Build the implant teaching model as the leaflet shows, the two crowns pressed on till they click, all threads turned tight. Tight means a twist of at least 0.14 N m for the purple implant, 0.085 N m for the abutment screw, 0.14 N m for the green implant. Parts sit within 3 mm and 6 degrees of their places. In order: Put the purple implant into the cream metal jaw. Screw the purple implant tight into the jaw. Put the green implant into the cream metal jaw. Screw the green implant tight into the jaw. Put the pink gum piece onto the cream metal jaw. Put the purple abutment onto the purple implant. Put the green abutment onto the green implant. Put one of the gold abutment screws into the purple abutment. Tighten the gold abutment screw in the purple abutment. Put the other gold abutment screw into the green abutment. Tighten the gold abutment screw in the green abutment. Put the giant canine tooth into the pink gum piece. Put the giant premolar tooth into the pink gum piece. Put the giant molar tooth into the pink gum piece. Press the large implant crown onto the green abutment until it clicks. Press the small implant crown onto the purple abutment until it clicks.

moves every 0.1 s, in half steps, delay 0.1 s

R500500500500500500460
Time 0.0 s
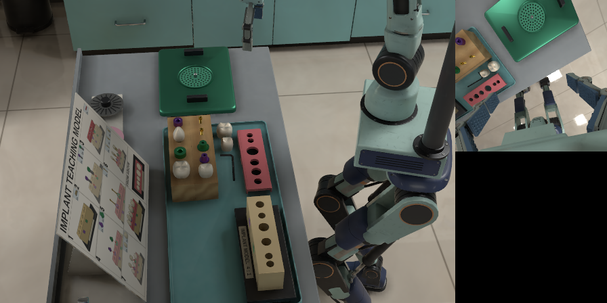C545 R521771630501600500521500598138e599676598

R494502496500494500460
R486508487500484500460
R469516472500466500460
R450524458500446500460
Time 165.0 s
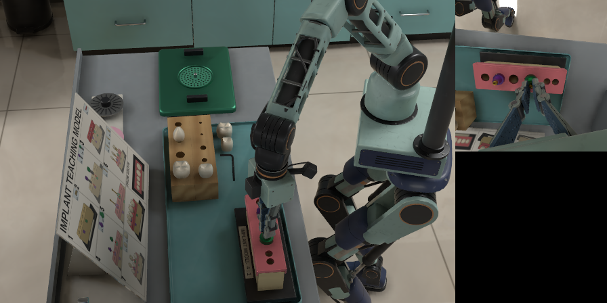C545 R527796486500600500543500410008e563696561

hold
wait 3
R500500500500544500500
R500500500500590500500
R502500499500606500500
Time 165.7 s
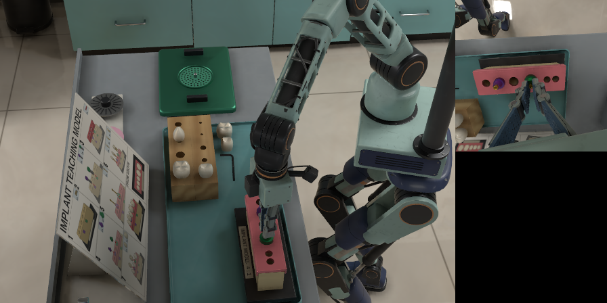C545 R527796486500600500520500402008e564695560

R502500499500606500500
R502500499500608500500
R500498500499606498500
R500498500499606498500
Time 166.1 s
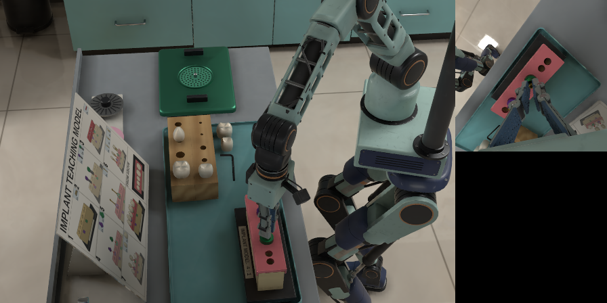C545 R527796486500600500442500419008e568694557

R502498499500606500500
R502498499500606500500
R502498499500608500500
R500498500500608500500e523498484
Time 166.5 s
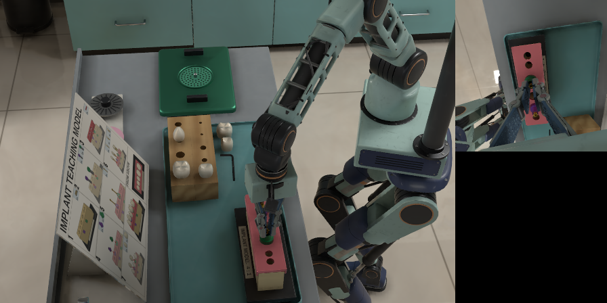C545 R527796486500600500401500487008e572694554

R500498500498608501500
R500498500498606501500
R499498498498606501500
R501498497500608500500
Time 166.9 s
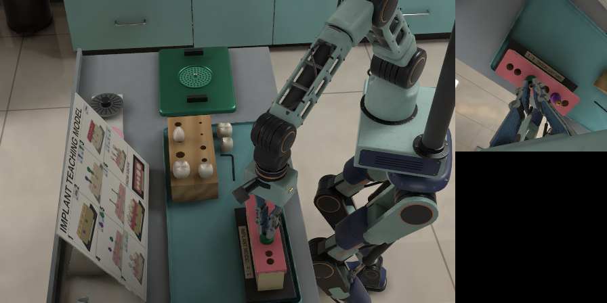C545 R527797486500600500423500564008e577693551

R501498497498608501500
R502498499498606501500
R500498500498608501500e523500484
R502498499498608501500
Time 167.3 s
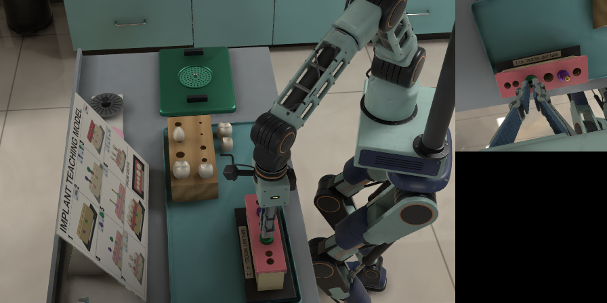C545 R526797487500600500494500600008e580694548

R502496499498608501500
R502496499498606501500
R502496499498608501500
R502496499498606501500
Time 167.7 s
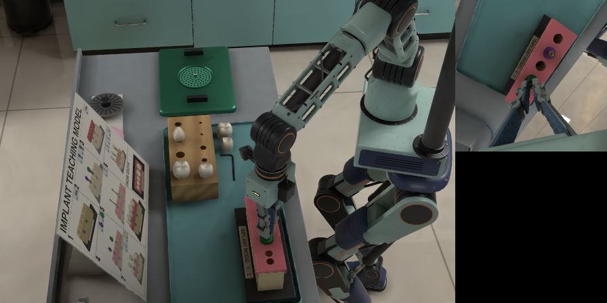C545 R526797487500600500570500571008e585694544

R502496499500606500500
R502496499500606500500
R502496499498600501500e524506481
R502496499498562501500
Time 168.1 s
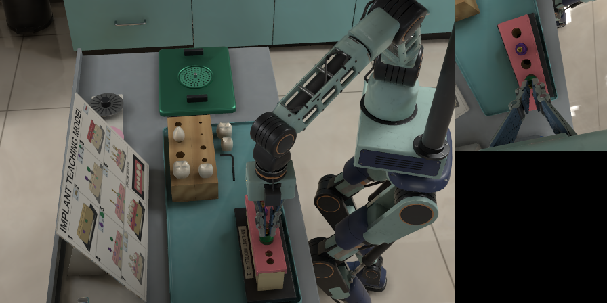C545 R526797487501600500600499498008e588695541

R502496499501520502500
hold
hold
R500500500500500500500
hold
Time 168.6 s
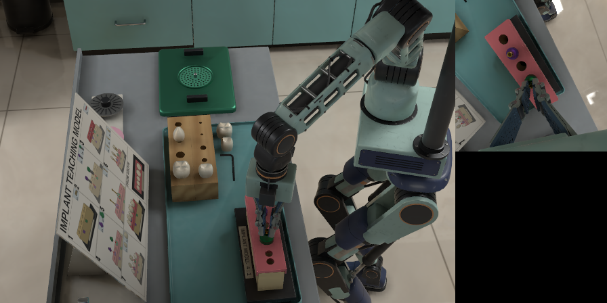C545 R527797487500600501598500480008e591696539

hold
hold
R502498499500496500510
R502496499498488501500
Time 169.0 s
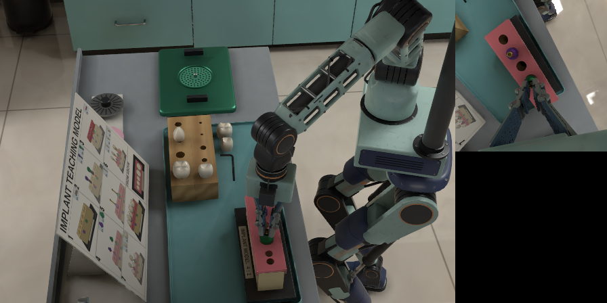C545 R526797487500600501598500480008e591696538

R502496499498452501500
R502498499500412500500
R498500501502394499500
R498500501500394500500
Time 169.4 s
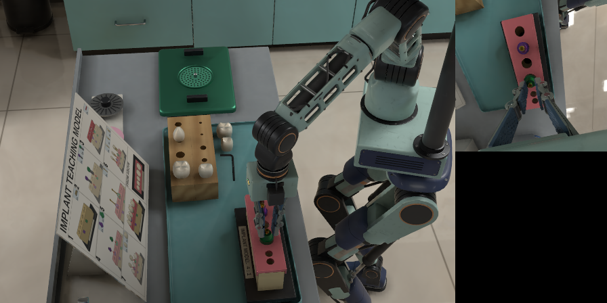C545 R527796487500600500597500526019e589695541

R498500501500394500500
R500500500501394502500
R500500500501394502500
R500500500500394500500
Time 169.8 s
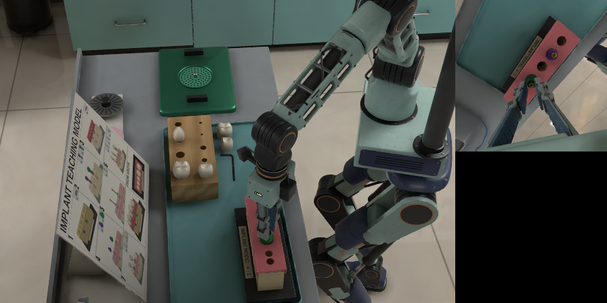C545 R527796486500600500547500588019e584694545

R500500500502394499500
R500500500502394499500e487500510
R500500500500392500500
R500500500500392500500
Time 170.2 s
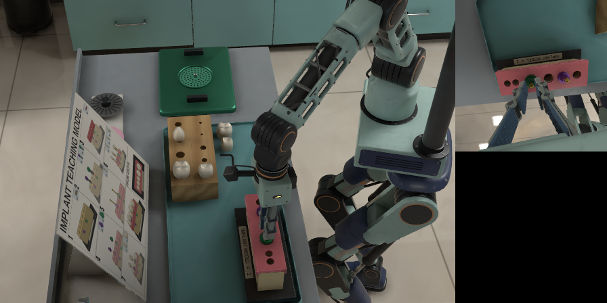C545 R527796486500600500468500595019e580693548

R499500503501394502500
R500500500501394502500
R500500500502394499500
R498502501502392499500
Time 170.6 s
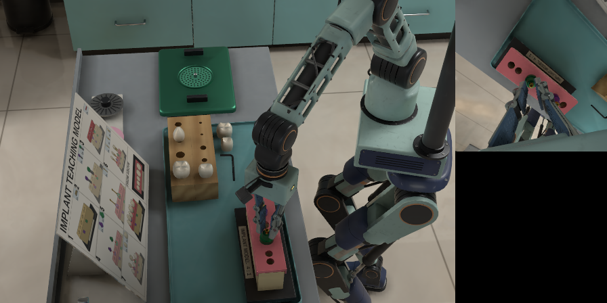C545 R527796487500600500408500540019e577693551

R498502501500394500500
R500500500500394500500
R500500500501392502500
R500500500501394502500e487502510
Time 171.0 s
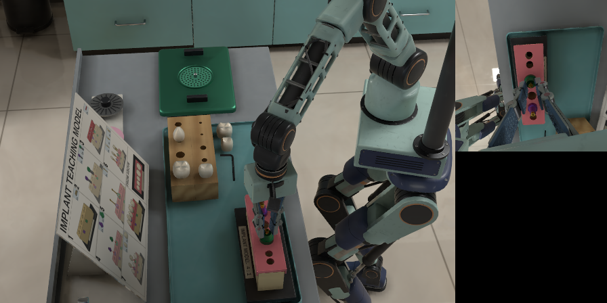C545 R526796487500600500408500461019e572694555

R500500500502394499500
R500500500502394499500
R500500500500392500500
R500500500500394500500
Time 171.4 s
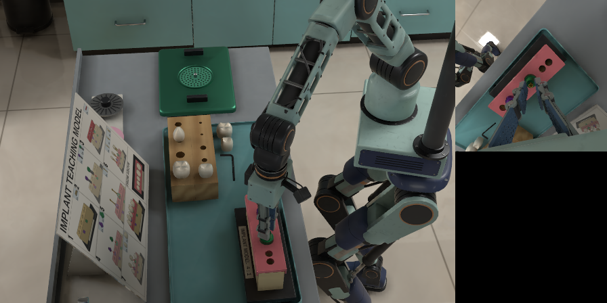C545 R527796486500600500466500406019e568694557

R500502500500392500500
R500502500500400500500
R501500502500440500500
R500500500500480500500
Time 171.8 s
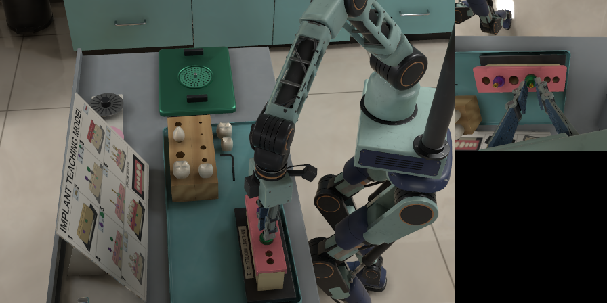C545 R527796487500600500540500408019e563696561

hold
hold
R500500500500504500481
R500500500500512500500
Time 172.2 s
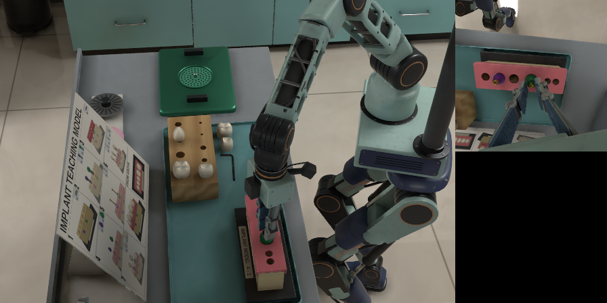C545 R526796487500600500543500410019e562696561

R500500500500548500500
R500500500500588500500
R500500500500604500500e527490482
R500500500500606500500
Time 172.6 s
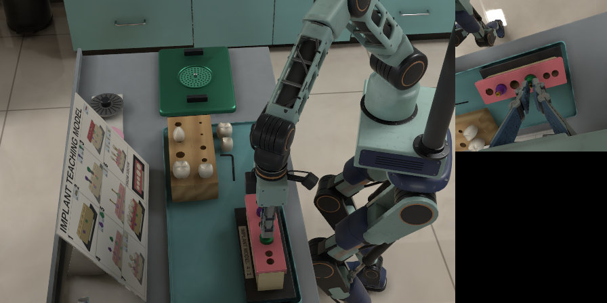C545 R527796486500600500497500400009e565695559

R500498500498608501500
R500498500498608501500
R500498500500606500500
R500498500499606498500
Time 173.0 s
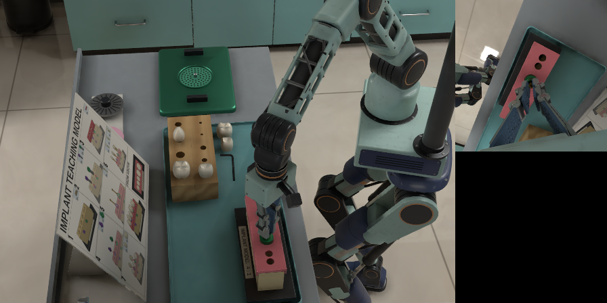C545 R527796487500600500425500434008e570694556

R500498500498608501500
R500498500500608500500
R500498500500608500500
R500498500498608501500
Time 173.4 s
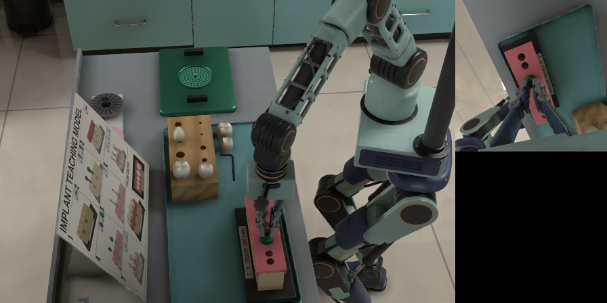C545 R527796487500600500401500511008e574693553

R500496500498606501500
R499496498499606498500e523502482
R499496498500608500500
R499496498498608501500
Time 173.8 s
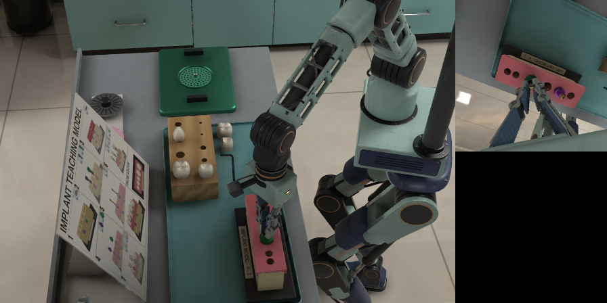C545 R527797487501600500440500580008e578693550

R500496500498608501500
R500496500498608501500
R500496500498608501500
R500496500498606501500
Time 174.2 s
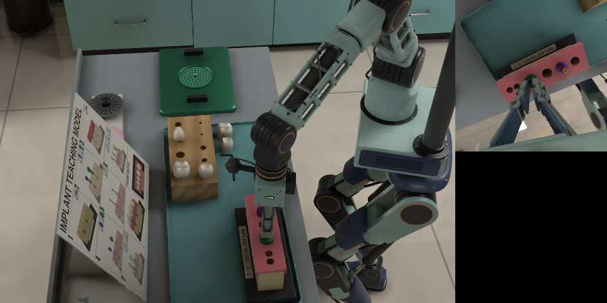C545 R527797487500600500518500598008e582694547

R500496500500606500500
R500496500500608500500
R500496500498608501500
R500496500498606501500e526504480
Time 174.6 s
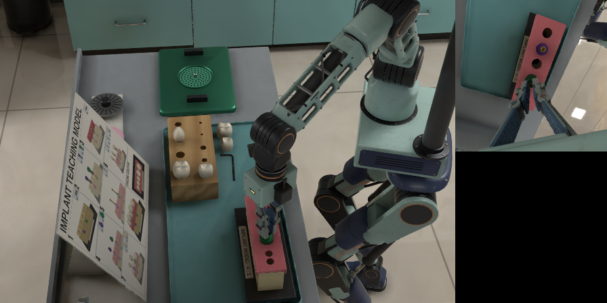C545 R527797487501600500584499554008e585695543

R500496500498606501500
R502496499500598500500
R502496499500560500500
hold
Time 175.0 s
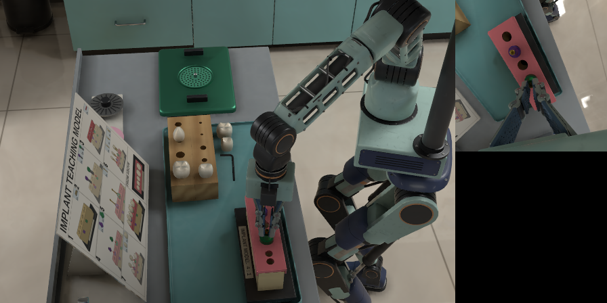C545 R526797487501600500598499482008e590696539

hold
R502496499500500500500
hold
R502496499500500500510
R502496499500498500500
R500496500500488500500
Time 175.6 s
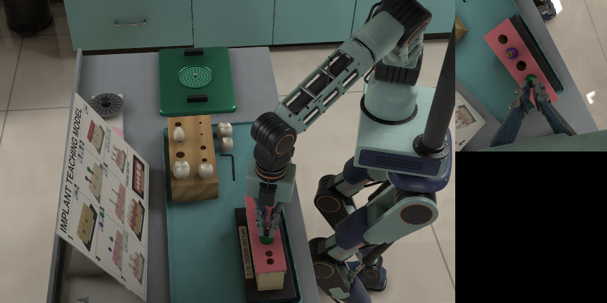C545 R526797487500600500598500479009e590696539

R498496501498450501500
R499500503500412500500
R501502502501398502500
R500500500501394502500
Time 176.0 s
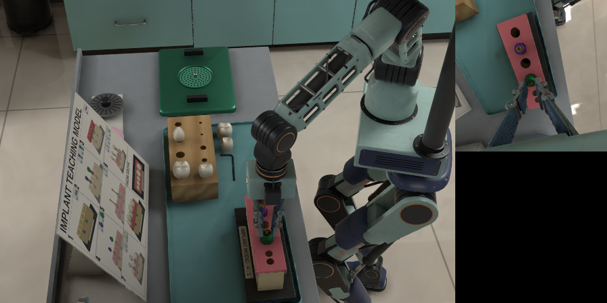C545 R527796487500600500599500516019e588695541

R500500500502392499500
R500500500502394499500
R500500500500394500500
R501500502500392500500
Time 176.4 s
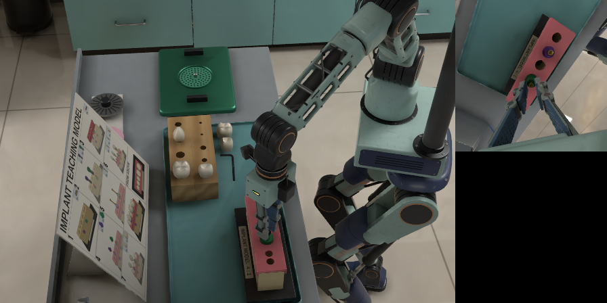C545 R527796486500600500556500583019e584694545

R500500500500394500500
R500500500500394500500e487500510
R500500500500394500500
R500500500501394502500
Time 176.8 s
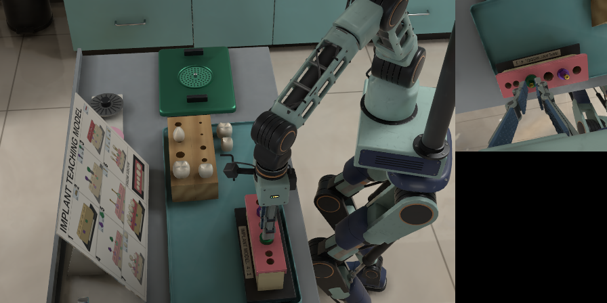C545 R526796487500600500478500597019e581693548

R498500501501392502500
R500500500502394499500
R500502500502392499500
R500502500500392500500
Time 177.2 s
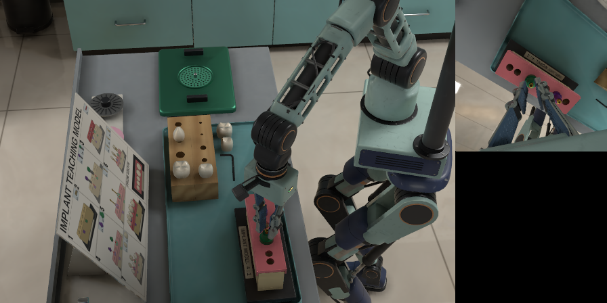C545 R527796486500600500414500551019e577693551

R501500502501392502500
R499500503501392502500
R500500500500392500500
R500500500502394499500
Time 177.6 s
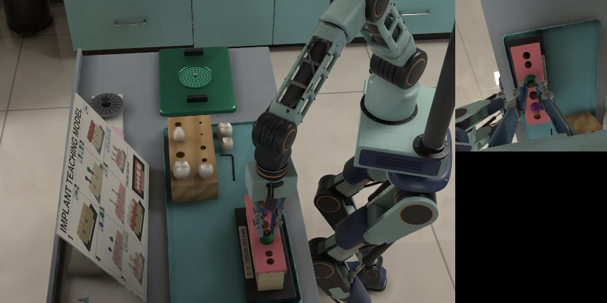C545 R527796487500600500405500470019e572693555

R500500500503394501500
R500500500500394500500e485502511
R498500501500394500500
R498500501500394500500
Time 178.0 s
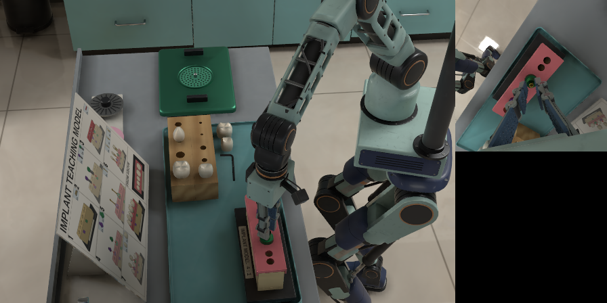C545 R527796487500600500456500410019e568694557

R500502500500392500500
R500500500500400500500
R500500500500440500500
R500500500500480500500
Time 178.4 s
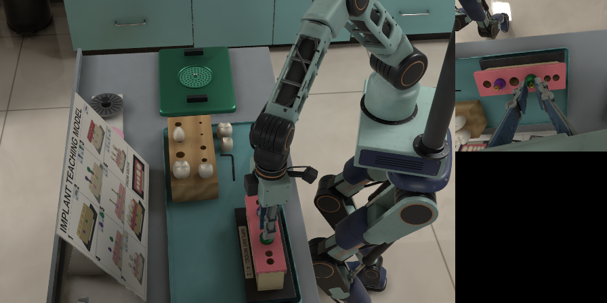C545 R527796487500600500534500406019e563696560

hold
hold
R500500500500502500481
R500500500500512500500
R500500500500550500500
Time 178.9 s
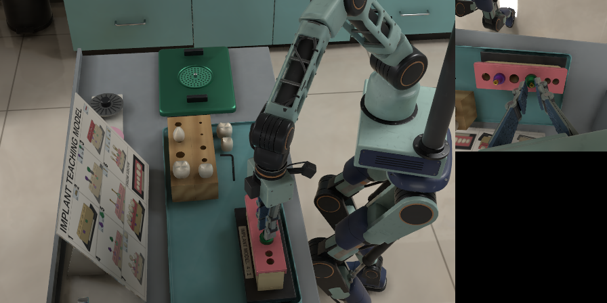C545 R526796487500600500542500409019e563696561

R500500500500588500500
R500498500500604500500
R500498500500606500500
R500500500500608500500
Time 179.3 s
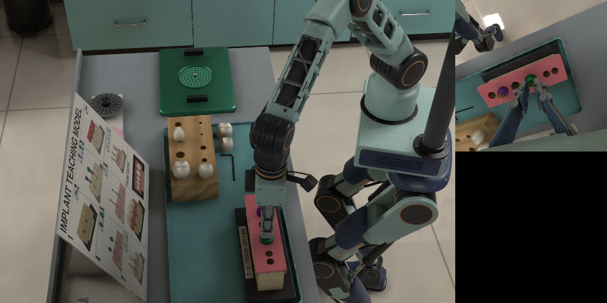C545 R527796486500600500487500401010e566695559

R500500500500608500500
R500498500500606500500e525494483
R500498500500608500500
R500498500500608500500
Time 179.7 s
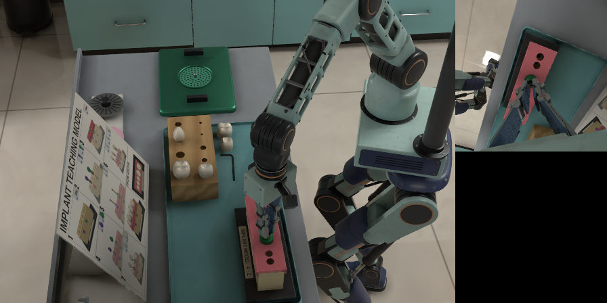C545 R527796487500600500419500442008e571694555

R500498500500606500500
R500498500498606501500
R500498500498608501500
R500498500500608500500
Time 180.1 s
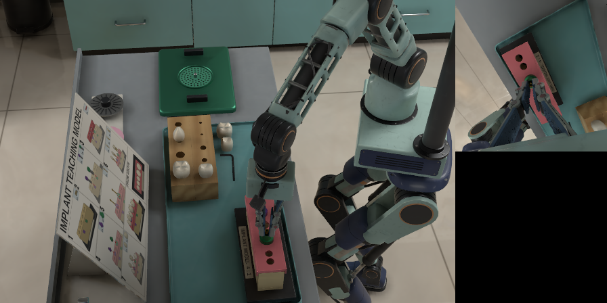C545 R527796487500600500402500520008e575693552

R500498500499608498500
R500498500498608501500
R500498500500606500500e523502482
R500498500500608500500
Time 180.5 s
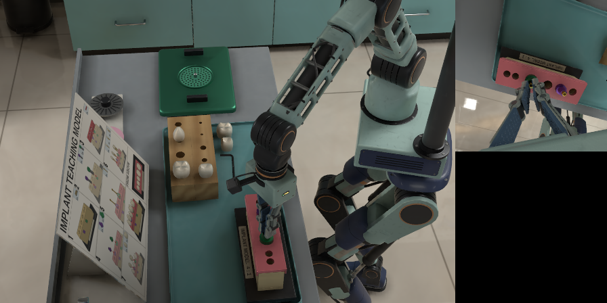C545 R527796487500600500448500586008e578693550

R500498500498606501500
R498498501498606501500
R498498501500608500500
R500496500500608500500
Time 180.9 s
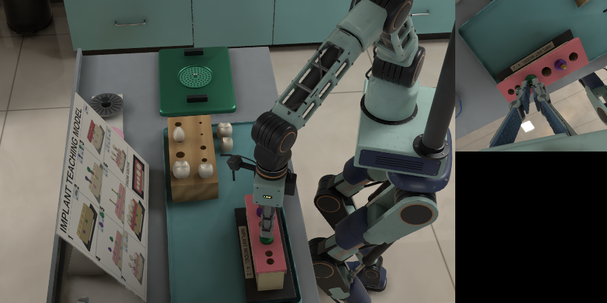C545 R527796487500600500528500596008e583694546

R500496500498608501500
R500496500498608501500e523506482
R500496500500608500500
R500496500500604500500
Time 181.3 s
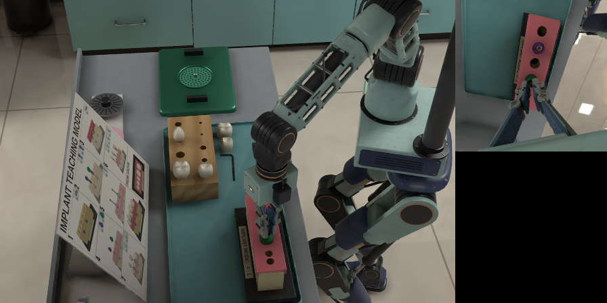C545 R527796487500600500590500544008e587695542

R500496500498598501500
R500496500498560501500
hold
R500496500500502500500
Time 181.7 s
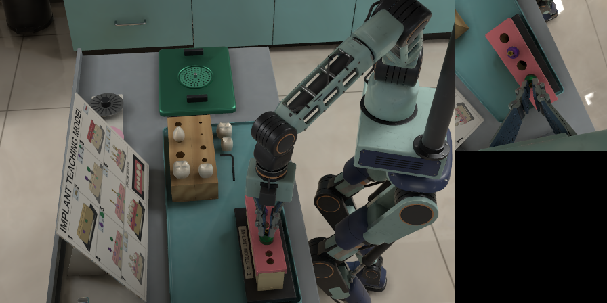C545 R526797487500600500598500480008e590696539

hold
R500496500500500500511
R500496500500498500500
R501498502500488500500
